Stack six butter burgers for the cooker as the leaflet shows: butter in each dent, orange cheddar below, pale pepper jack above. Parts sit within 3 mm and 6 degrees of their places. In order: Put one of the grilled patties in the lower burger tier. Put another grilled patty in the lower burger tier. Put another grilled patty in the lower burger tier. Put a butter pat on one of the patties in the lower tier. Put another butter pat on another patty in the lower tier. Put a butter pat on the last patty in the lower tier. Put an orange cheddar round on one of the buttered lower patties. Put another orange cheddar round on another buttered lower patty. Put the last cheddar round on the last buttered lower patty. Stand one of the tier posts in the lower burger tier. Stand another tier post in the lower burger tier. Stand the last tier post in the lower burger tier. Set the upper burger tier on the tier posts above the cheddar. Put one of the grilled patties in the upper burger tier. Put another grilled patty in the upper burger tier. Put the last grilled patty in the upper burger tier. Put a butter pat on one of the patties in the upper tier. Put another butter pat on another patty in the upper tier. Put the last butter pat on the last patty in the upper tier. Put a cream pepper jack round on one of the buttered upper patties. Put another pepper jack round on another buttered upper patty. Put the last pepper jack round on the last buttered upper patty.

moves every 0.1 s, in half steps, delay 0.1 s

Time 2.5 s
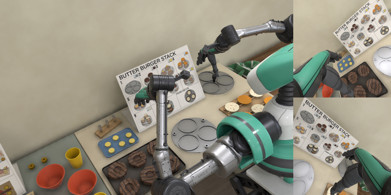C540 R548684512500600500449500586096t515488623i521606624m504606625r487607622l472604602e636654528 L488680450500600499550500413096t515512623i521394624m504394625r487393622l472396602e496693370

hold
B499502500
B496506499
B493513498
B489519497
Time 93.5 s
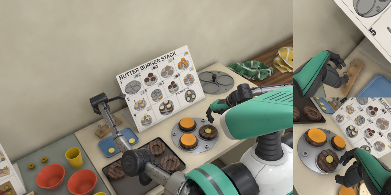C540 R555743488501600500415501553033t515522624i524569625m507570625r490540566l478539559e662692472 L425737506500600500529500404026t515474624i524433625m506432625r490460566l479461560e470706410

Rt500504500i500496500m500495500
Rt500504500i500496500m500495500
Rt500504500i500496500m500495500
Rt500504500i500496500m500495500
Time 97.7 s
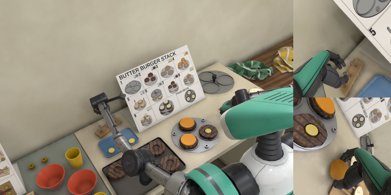C540 R576752498533594505443516580066t515506625i523588625m507586626r490540566l478539559e660692473 L425737506500600500529500404026t515474624i524433625m506432625r490460566l479461560e470706411

Ri501495500
Ri500495500m500501500
Ri500495500
Rt500503500i500499500m500498500
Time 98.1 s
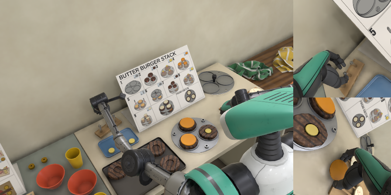C540 R576752498533594505443516580067t515504625i524584625m507587625r490540566l478539559e659692473 L425737506500600500529500404026t515474624i524433625m506432625r490460566l479461560e470706410

Rt500505500i500499500r500501498l501500498
Rm500498500r500500497
R500498500t500505500i500498500m500498500r500500497l500500497
R500494500r500500497
R500488500i500497500
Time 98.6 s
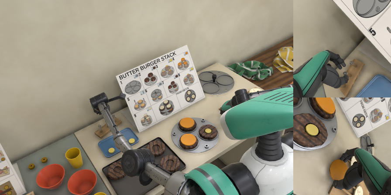C540 R576752498533594504443516580064t515505624i524584625m507585625r490540563l479540556e659692473 L425737506500600500529500404026t515474624i524433625m506432625r490460566l479461560e470706410

R500482500t500504500i500496500m500497500r500501499
R501480498t500503500i500497500m500497500l500501499
R501482498t500503500i500497500m500497500r500501499
R500488500t500504500i500496500m500496500r500499505l501499504
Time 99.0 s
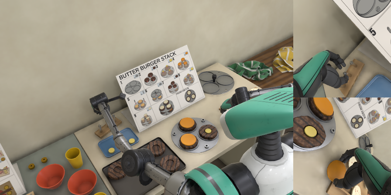C540 R576748498533594505443516580055t515511625i524580625m507581625r490541561l478540555e660691473 L425737506500600500529500404026t515474624i524433625m506432625r490460566l479461560e470706410

R500494500t500504500i500495500m500495500
Rt500504500i500495500m500495500
Rt500504500i500495500m500495500l500500501
Rt500504500i500495500m500495500
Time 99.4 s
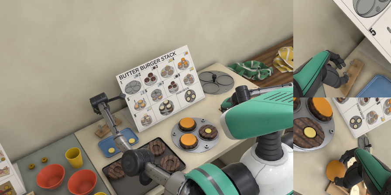C540 R576747498533594505443516580045t515515625i524574625m506576625r490540566l479539559e660690473 L425737506500600500529500404026t515474624i524433625m506432625r490460566l479461560e470706411

Rt500504500i500496500m500495500
Rt500505500i500496500m500495500
R500500500t500505500i500496500m500495500
Rt500505500i500496500m500495500
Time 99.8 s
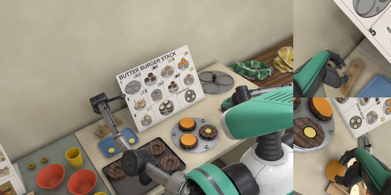C540 R576747498533594505443516580034t515520625i524569625m506569625r490540566l479539560e660690473 L425737506500600500529500404026t515474624i524433625m506432625r490460566l479461560e470706410

Rt500505500i500496500m500495500
Rt500505500i500496500m500495500
Rt500505500i500495500m500495500
Rt500505500i500495500m500495500
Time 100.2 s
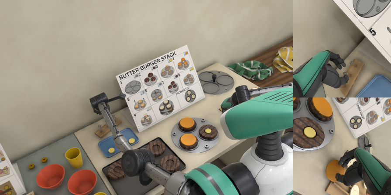C540 R576747498533594505443516580022t515526625i524564625m506563625r490540566l479539560e660690473 L425737506500600500529500404026t515474624i524433625m506432625r490460566l479461560e470706410

Rt500505500i500495500m500495500
Rt499505500i500495500m500495500
Rt499505500i500495500m500495500
Rt500506500i500495500m500495500
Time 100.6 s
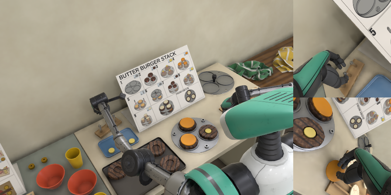C540 R576747498533594505443516580008t515533625i524556625m506556625r490540566l479539560e660690473 L425737506500600500529500404026t515474624i524433625m506432625r490460566l479461560e470706410

Rt500506500i500495500m500495500
Rt500501500i500499500m500503500
R501498498502502501500t500493500i500511500m500511500
R501498498504504502500t500487500i500518501m500517500
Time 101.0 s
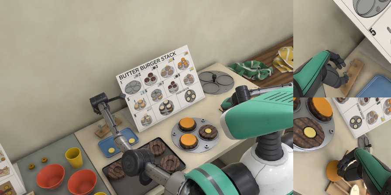C540 R576747498533594505443516580002t515537625i524553626m506555625r490540566l479539560e660690473 L425737506500600500529500404026t515474624i524433625m506432625r490460566l479461560e470706410

R499500497506508501500t500483500i500519500m500518500
R499500497508510501500t500482500i500518500m500517500
R500498496510512502500t500482500i500517499m500517500
R500498496510514502500t500482500i500517500m500517500
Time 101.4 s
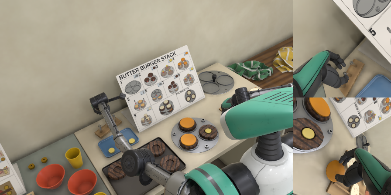C540 R576747497532594508449511585051t515514625i524580626m507580626r490540566l479539560e659691473 L425737506500600500529500404026t515474624i524433625m506432625r490460566l479461560e470706410

R499500493512514503500t500485500i500514500m500514500
R501500494512514503500
R500500496512514503500t500496499
R498498495512514503500
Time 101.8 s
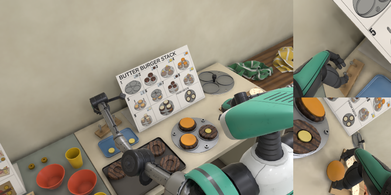C540 R576747496531594512457503590079t515500625i524594626m507593626r490540566l479539560e657691475 L425737506500600500529500404026t515474624i524433625m506432625r490460566l479461560e470706410

R498498495510514502500
R500500496508512501500
R500500496508508501500
R499500497506506501500
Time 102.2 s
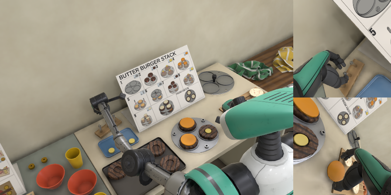C540 R575747496531594516466495594080t515499624i524594626m507594626r490540566l479539560e654692476 L425737506500600500529500404026t515474624i524433625m506432625r490460566l479461560e470706410

hold
R500500500500502500500
hold
hold
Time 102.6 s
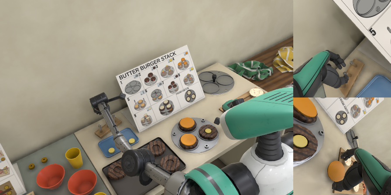C540 R575747496531594517468494594080t515499624i524594626m507594626r490540566l479539560e653692477 L425737506500600500529500404026t515474624i524433625m506432625r490460566l479461560e470706410

R504508500
R508518501503500499500
R507522503
R507520503
R506516502
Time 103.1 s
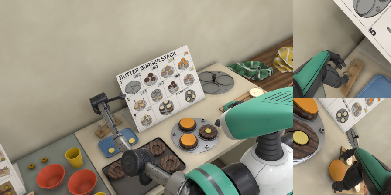C540 R577751496531593518468493594080t515499624i524594626m507594626r490540566l479539560e654694476 L425737506500600500529500404026t515474624i524433625m506432625r490460566l479461560e470706410

R504510502
R502504501
hold
hold
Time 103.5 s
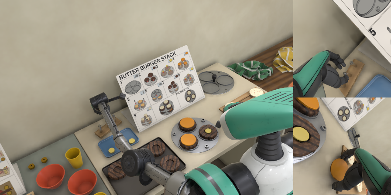C540 R577753496531593518468493594080t515499624i524594626m507594626r490540566l479539560e654695476 L425737506500600500529500404026t515474624i524433625m506432625r490460566l479461560e470706410

Rt500504501i500499500m500497500
R500500500499500502500t500506501i500497500m500495500
Rt500505500
Ri500497500m500495500
Rt500502500i500497500m500495500
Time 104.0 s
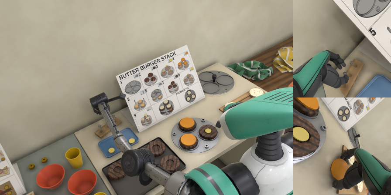C540 R577753496531594517468493594071t515505625i524591626m507589626r490540566l479539560e655695476 L425737506500600500529500404026t515474624i524433625m506432625r490460566l479461560e470706410

Rt500504500i500497500m500495500
Rt500499500i500497500m500500499
Ri500497500m500501500
Ri500497500
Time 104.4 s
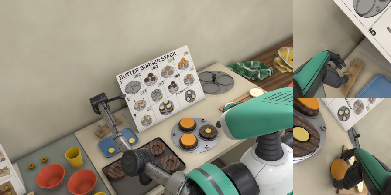C540 R577753496531594517468493594068t515504624i524587626m507587625r490540566l479539560e655695476 L425737506500600500529500404026t515474624i524433625m506432625r490460566l479461560e470706410

R500494500i500497500
R500488500i500496500
R500484500i500501500
R500482500t500505500i500500499m500498499r500500499l500500499e500486500
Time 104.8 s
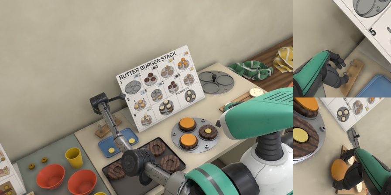C540 R577751497530594517468493594068t515503624i524586626m507587626r490540566l479539560e655694476 L425737506500600500529500404026t515474624i524433625m506432625r490460566l479461560e470706410

R501482498r500500497l500500498
R501484498t500505500i500498500m500498500l500500497
R502490501i499496500m500497500r500500497
Rt500504500l500501498
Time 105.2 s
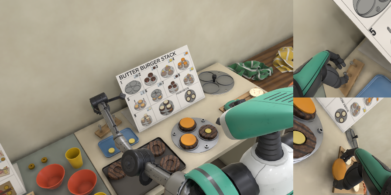C540 R577748497531594517468493594065t515505624i524586625m506586625r491540562l479539557e655692475 L425737506500600500529500404026t515474624i524433625m506432625r490460566l479461560e470706411

R500498500r499501498
Rt500505500
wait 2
R489498495
R478496491499500497500
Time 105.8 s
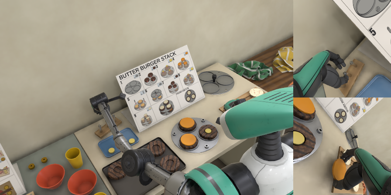C540 R577748496531594517468493594065t515505624i523585625m506585625r490541561l478540556e654692476 L425737506500600500529500404026t515474624i524433625m506432625r490460566l479461560e470706411

R465492485
R456492481499500497500
R448492478
R445494476499500497500
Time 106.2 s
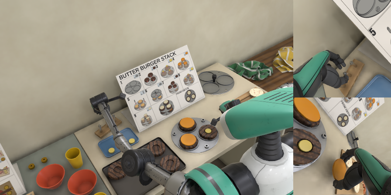C540 R569747493532593517468494594065t515505624i523585625m506585625r490541561l478540556e644692480 L425737506500600500529500404026t515474624i524433625m506432625r490460566l479461560e470706410

R443498476e427494519
R443500476499500497500
R443500476499500497500e428492511
R446500475497500497500e428478506
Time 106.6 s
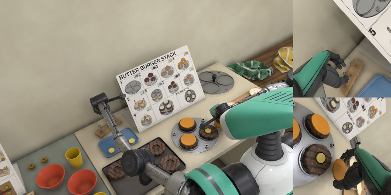C540 R557746488534593516468496595065t515505624i523585625m506585625r490541561l478540556e628691484 L425738506500600500529500404026t515474624i524433625m506432625r490460566l479461560e470706410

R447498475e430466501
R450498479e436468497
R460498483498500499500e452472495
R472500488e467482495
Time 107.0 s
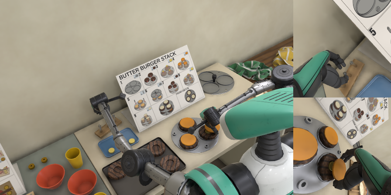C540 R546746483536592514468498595065t515505624i523585625m506585625r490541561l478540556e615684483 L425738506500600500529500404026t515474624i524433625m506432625r490460566l479461560e470706410

R485498494
hold
hold
hold
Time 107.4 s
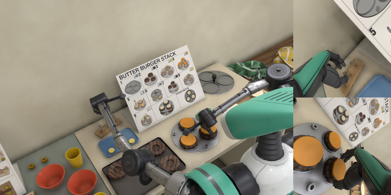C540 R544746482536592514468498595065t515505624i523585625m506585625r490541561l478540556e612683483 L425738506500600500529500404026t515474624i524433625m506432625r490460566l479461560e470706410

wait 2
R502502501
R501506503
R501508503
R502508501
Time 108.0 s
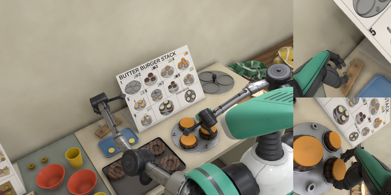C540 R544747482536592514468498595065t515505624i523585625m506585625r490541561l478540556e613684483 L425737506500600500529500404026t515474624i524433625m506432625r490460566l479461560e470706410

R500506500i501498500l501500499
R500504500
hold
hold
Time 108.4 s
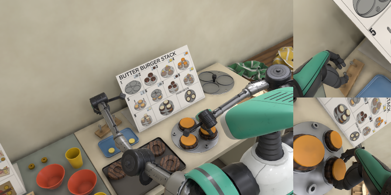C540 R544748483536592514468498595065t515505624i524585625m506585625r490541561l479540555e612685483 L425737506500600500529500404026t515474624i524433625m506432625r490460566l479461560e470706410

hold
Rt500502500i500499500m500499500 L493508497
Rt500499500i499500500m500500501 L487518495
Ri500501500m500501500 L489528495
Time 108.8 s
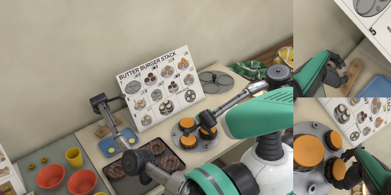C540 R544748483536592514468498595065t515505624i525586625m507585625r490541561l479540555e613685483 L424739506500600500529500404026t515474624i524433625m506432625r490460566l479461560e470706410

R501498498t500498500i500502500m500502500 L494536498
Rt500498500i500503500m500503499 L498534499
R500496500t500497500i500504500m500504500 L500526500
R500488500t500495500i500507500m500507500r500500502l500500502e494488498 L500514500
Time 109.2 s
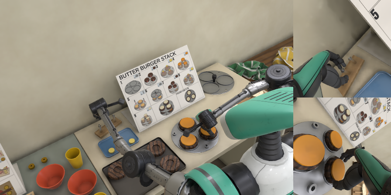C540 R544748482536592514468498595070t515503624i524588625m507588625r490541561l479540555e613684483 L423745506500600500529500404026t515474624i524433625m506432625r490460566l479461560e470709410

R499478502t500497500l500499502e497476497
R504468515r500500503l500499503e514466497 L500500500
R511464535498498504500e532468496
R522470566497496507500i499500500r500500502l500500502e559484499
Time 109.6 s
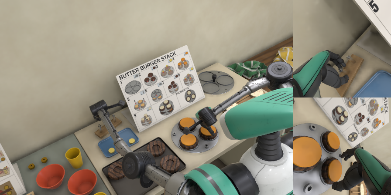C540 R544743485536592514467498595080t515499624i524594625m507594625r490540564l478539558e616679483 L423747506500600500529500404026t515474624i524433625m506432625r490460566l479461560e470710410

R529476591495496511500r500500502e577492498
R533484606493496510500e577512498
R532484609495496511500l501500501e573522496
R533488607495496513500e566518493
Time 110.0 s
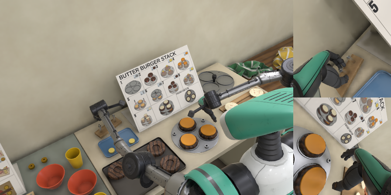C540 R550739504529595511465500594080t515499624i523595625m507594625r490540566l478539559e631680482 L423747506500600500529500404026t515474624i524433625m506432625r490460566l479461560e470709410

R533486607496496514500
R533486607497496512500
R533486607495494511500
R534486608495494511500
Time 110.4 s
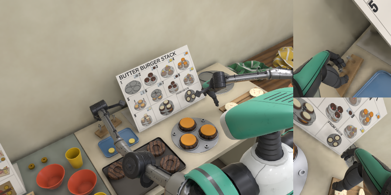C540 R557736530520598508461501592080t515499624i523595625m507594625r490540566l479539560e640682481 L423747506500600500529500404026t515474624i524433625m506432625r490460566l479461560e470709410

R532486609496496514500
R533488607496496514500e497506503
R531488607497496512500e488504503
R530484608497496512500e473508508
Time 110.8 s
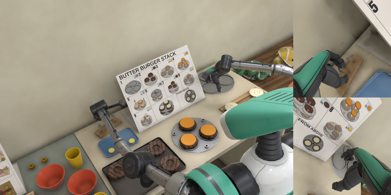C540 R563733553511599504458501591080t515499624i523594625m507594625r490540566l479539560e640684481 L423747506500600500529500404026t515474624i524433625m506432625r490460566l479461560e470710410

R531486607495496513500e459510511
R529492599495496511500
R524494591498496510500
R517506568499496508500
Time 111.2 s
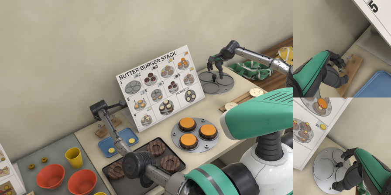C540 R569731572504600501456501590080t515499624i523594625m507594625r490540566l479539560e628687484 L423747506500600500529500404026t515474624i524433625m506432625r490460566l479461560e470710410

R511516546499498506500 L501498498
R503514523
R499508506
hold
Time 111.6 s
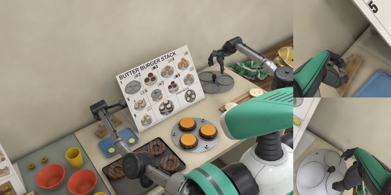C540 R570733581500600500455500589080t515499624i523594625m507594625r490540566l479539560e620689484 L423747506500600500529500404026t515474624i524433625m506432625r490460566l479461560e470710410

hold
R500498500 Lt500499500i500501500m500501500
Lt500495500i500504500m500504500
hold
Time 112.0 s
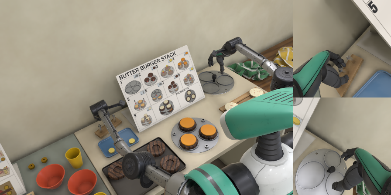C540 R571733581500600500455500589080t515499624i523594625m507594625r490540566l479539560e620689484 L423747506500600500529500404023t516472624i524434625m506434625r490460566l479461560e470710410

Lt499496500i500505500m500504500
Lt499496500i500505500m500504500
Lt500496500i500505500m500504500
Lt500496500i500505500m500504500
